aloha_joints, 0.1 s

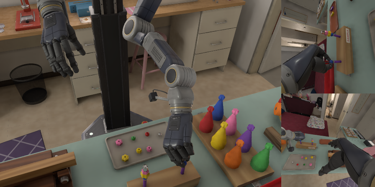R joints -12 3 13 142 9 -96 24, 389 -155 330, 21 36 -91, 96 -25 12, 96, tips 15 -12 123, 21 106 124, 4 106 125, -13 107 122, -28 104 102. L joints -46 38 62 64 -9 -42 -76, 638 88 110, 39 32 -86, -67 74 -3, 2, tips 16 -34 124, 17 -57 125, 6 -45 63, -11 -43 56, -22 -42 51. Torso joints 682. Base. Camera 984 -130 684, -74 20 -64, 25 97 0
[-0.804, 0.667, 1.082, 1.120, -0.154, -0.732, -1.330, 0.02, 0.016, -0.034, 0.124, 0.017, -0.057, 0.125, 0.006, -0.045, 0.063, -0.011, -0.043, 0.056, -0.022, -0.042, 0.051, -0.201, 0.050, 0.231, 2.477, 0.153, -1.677, 0.419, 1.00, 0.015, -0.012, 0.123, 0.021, 0.106, 0.124, 0.004, 0.106, 0.125, -0.013, 0.107, 0.122, -0.028, 0.104, 0.102, 0.682, 0.000, 0.000, 0.000]

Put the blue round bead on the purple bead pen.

[-0.803, 0.666, 1.082, 1.117, -0.154, -0.730, -1.329, 0.00, 0.017, -0.034, 0.124, 0.017, -0.056, 0.125, 0.006, -0.045, 0.063, -0.011, -0.043, 0.056, -0.022, -0.042, 0.051, -0.201, 0.050, 0.231, 2.477, 0.153, -1.676, 0.419, 1.00, 0.015, -0.012, 0.123, 0.021, 0.106, 0.124, 0.004, 0.106, 0.125, -0.013, 0.107, 0.122, -0.028, 0.104, 0.102, 0.682, 0.000, 0.000, 0.000]
